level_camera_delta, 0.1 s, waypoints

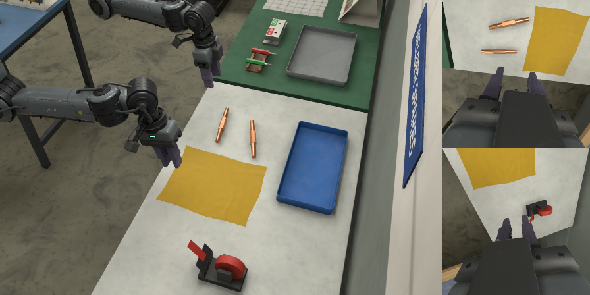R -133 837 732, 24 97 -9, 91 -26 -34, 24. L -33 840 1078, 16 99 -6, -37 0 -93, 50. Base. Camera 1976, 0 73 68, 100 1 0

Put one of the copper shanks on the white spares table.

R500500500500501500500 L510500513506528501500 B500500500
